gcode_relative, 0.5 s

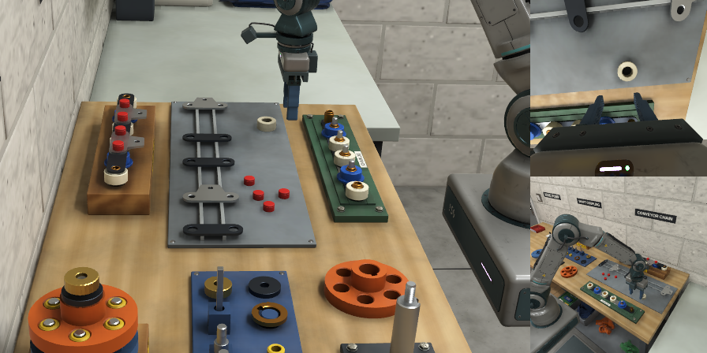R 433 -336 54, -1 0 -100, 0 -100 0, 54. Base. Camera 643 1259 698, -9 -89 -44, -100 8 5

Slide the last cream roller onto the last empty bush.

G91 G1 X37.4 Y-17.4 Z-9.3
